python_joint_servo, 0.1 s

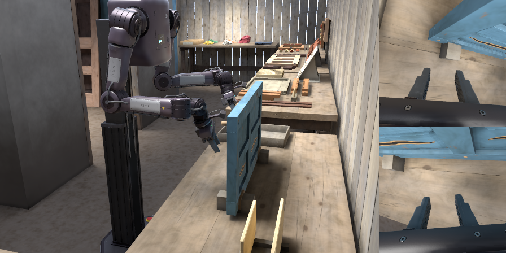R joints -13 7 7 105 -67 -54 56, 404 -145 162, 30 39 -87, 20 -92 -34, 40. L joints -10 -7 28 106 -78 -61 58, 419 208 184, 39 -35 -86, 6 -91 40, 40. Torso joints 874. Base. Camera 738 -1518 692, -30 91 -30, 95 30 -3
right.servo_j([-0.234, 0.123, 0.125, 1.836, -1.177, -0.946, 0.973])
right.gripper.move(0.040)
left.servo_j([-0.168, -0.120, 0.491, 1.858, -1.357, -1.071, 1.018])
left.gripper.move(0.040)
torso.move(0.874)
base.move(0.000, 0.000, 0.000)

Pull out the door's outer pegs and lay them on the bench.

right.servo_j([-0.250, 0.135, 0.185, 1.857, -1.235, -0.848, 0.966])
left.servo_j([-0.201, -0.075, 0.496, 1.894, -1.373, -0.928, 1.085])
torso.move(0.875)
